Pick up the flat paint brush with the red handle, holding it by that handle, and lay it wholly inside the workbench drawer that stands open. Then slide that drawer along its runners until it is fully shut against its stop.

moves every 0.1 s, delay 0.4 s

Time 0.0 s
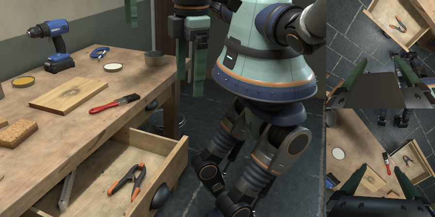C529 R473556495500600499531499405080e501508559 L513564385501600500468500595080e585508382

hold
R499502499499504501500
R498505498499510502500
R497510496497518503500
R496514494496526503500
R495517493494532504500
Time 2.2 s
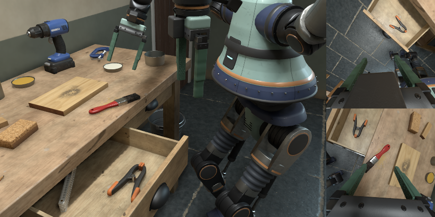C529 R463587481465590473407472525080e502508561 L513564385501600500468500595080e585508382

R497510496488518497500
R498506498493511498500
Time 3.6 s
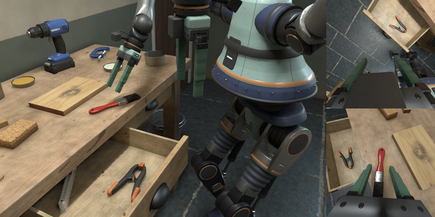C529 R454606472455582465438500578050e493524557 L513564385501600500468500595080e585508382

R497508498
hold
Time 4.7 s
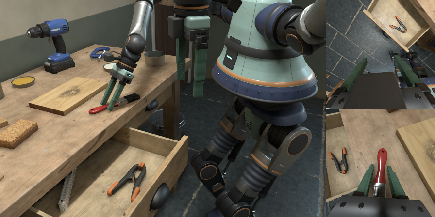C529 R449620467455582465439500579032e489537549 L513564385501600500468500595080e585508382

R503489496
R505479491
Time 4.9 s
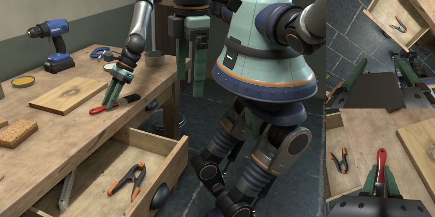C529 R449619467455582465438500579022e489537549 L513564385501600500468500595080e585508382

R511473482500502500500
R517475474500505500500
R521486467500509500500e506491465
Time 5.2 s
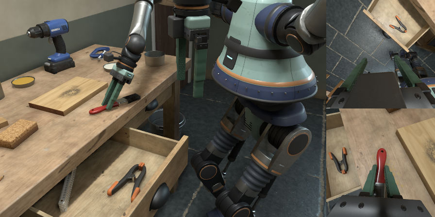C529 R449619467455582465438500579022e489536549 L513564385501600500468500595080e585508382

R523498463500511500500e508497455
R524505462500512500500
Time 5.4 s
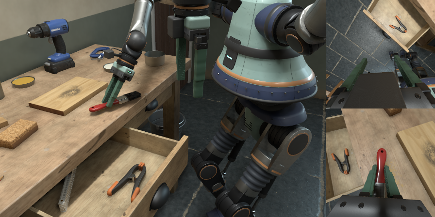C529 R450615466455582465438500579021e489534549 L513564385501600500468500595080e585508382

R525508462500512500500
R524509463500511500500
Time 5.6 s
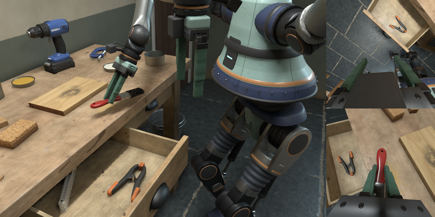C529 R453609460454582466441500581021e490532544 L513564385501600500468500595080e585508382

R522508466500510501500
R517506474499508500500
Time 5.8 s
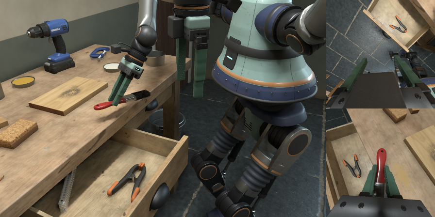C529 R458609452451582470448500585021e492531535 L513564385501600500468500595080e584508382

R512504482499506500500
R506501491
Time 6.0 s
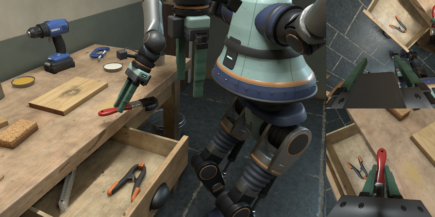C529 R464610444449582475456500590021e495533524 L513564385501600500468500595080e585508382

R502500497500501500500
hold
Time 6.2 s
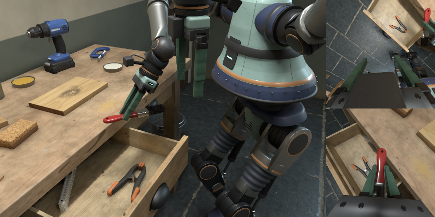C529 R469612437447582480463499593021e499536514 L513564385501600500468500595080e585508382

hold
R499513500
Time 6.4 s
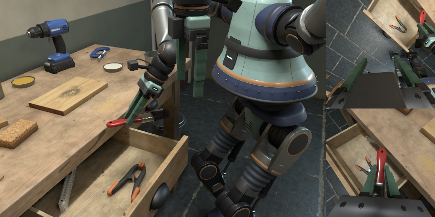C529 R472613432446582482468500595021e502538509 L513564385501600500468500595080e585508382

R499526500
R498537499e500529495
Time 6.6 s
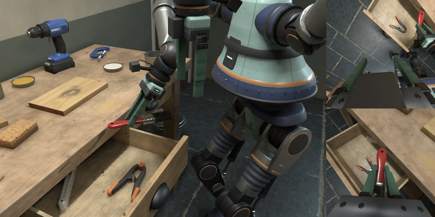C529 R472613432445582482469500595021e503538508 L513564385501600500468500595080e585508382

R496543499e499540498 Le499500500
R492544502e500540501
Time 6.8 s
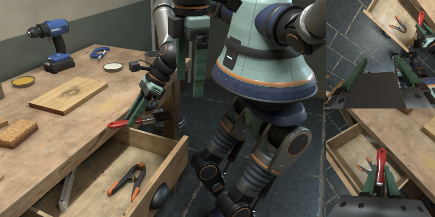C529 R472613432446582482469500595021e503538508 L513564385501600500468500595080e585508382

R486541506e501533502
R480535510
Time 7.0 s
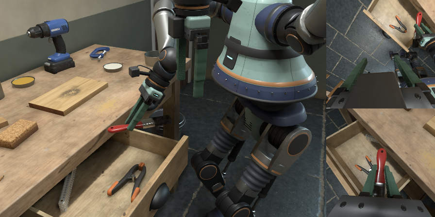C529 R472619432446582482469500595021e503542508 L513564385501600500468500595080e585508382

R477530512
R477528512e500525508
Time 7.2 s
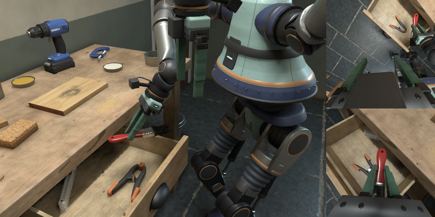C529 R471628431446582482469500595021e503550507 L513564385501600500468500595080e585508382

R481526510e503526506
R488524506
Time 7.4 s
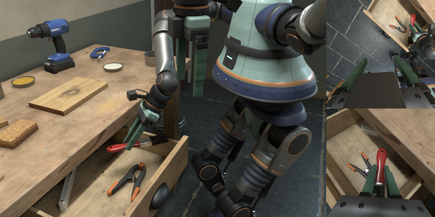C529 R468638433446582483469500595021e503558507 L513564385501600500468500595080e585508382

R495520502
R500518500
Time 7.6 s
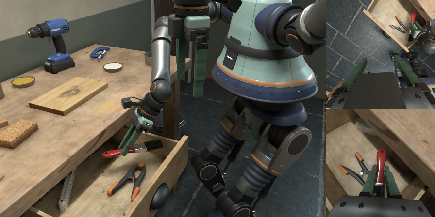C529 R463644435446582483469500595021e503563508 L513564385501600500468500595080e585508382

R500515499
R501509499
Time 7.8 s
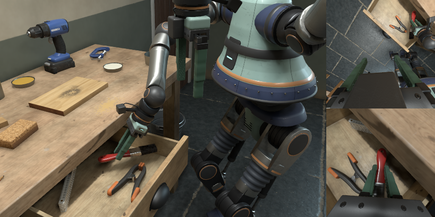C529 R459650437446582483469500595021e503568510 L513564385501600500468500595080e585508382

hold
hold
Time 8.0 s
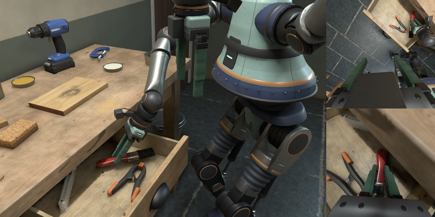C529 R457655438446582482469500595021e505572509 L513564385501600500468500595080e585508382

hold
R500500500500500500516
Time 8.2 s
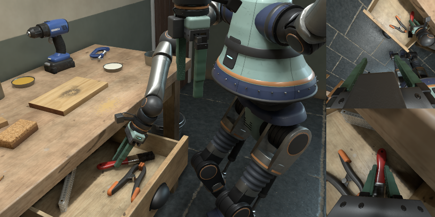C529 R457659438446582482469500595021e507575508 L513564385501600500468500595080e585508382

hold
hold
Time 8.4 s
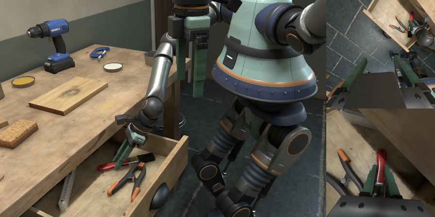C529 R457659438445582482469500595021e508575508 L513564385501600500468500595080e585508382

hold
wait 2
R500498500
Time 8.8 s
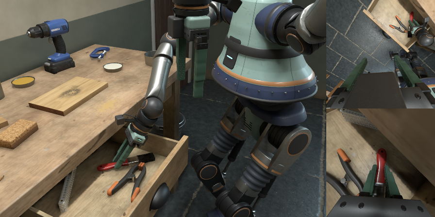C529 R457659438445582482469500595021e508575508 L513564385501600500468500595080e585508382

R500489500
R501478500
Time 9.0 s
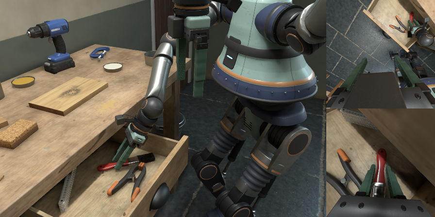C529 R457659438445582482469500595035e508575508 L513564385501600500468500595080e585508382

R507470497
R515467492
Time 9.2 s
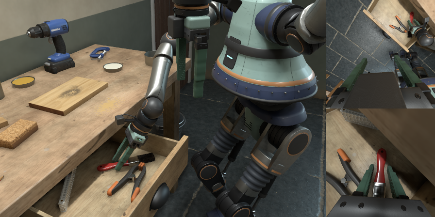C529 R458659438445582482469500595037e508575508 L513564385501600500468500595080e585508382

R523466489
R527464486
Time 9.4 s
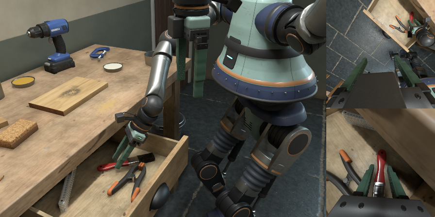C529 R458656438445582482469500595037e507574508 L513564385501600500468500595080e585508382

R523461488
R515457492
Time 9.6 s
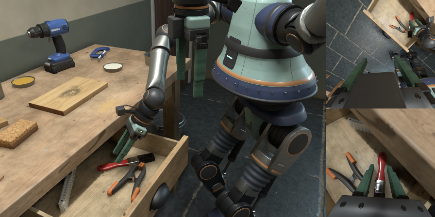C529 R460649437445582482469500595037e504569510 L513564385501600500468500595080e585508382

R507454497
R502452500500500500509e495469505 Le500500501
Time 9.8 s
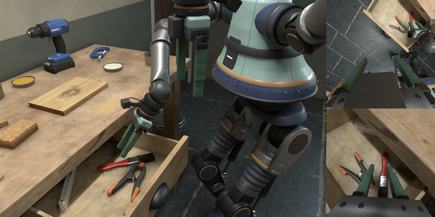C529 R465641434445582482469500595037e502564510 L513564385501600500468500595080e585508382

R499451502
R498452504501500500528
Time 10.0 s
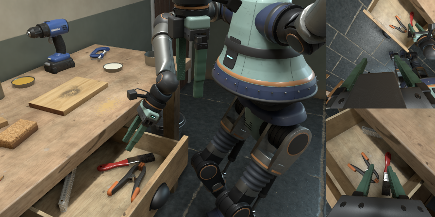C529 R470633432445582482469500595037e502559509 L513564385501600500468500595080e585508382

R497454508
R497458510500500499525
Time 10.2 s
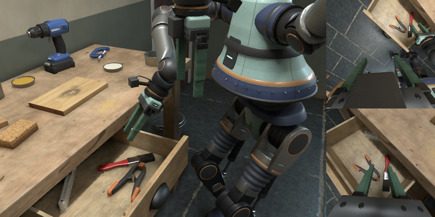C529 R471622431445582482469500595037e501553509 L513564385501600500468500595080e585508382

R497468510
R497477508
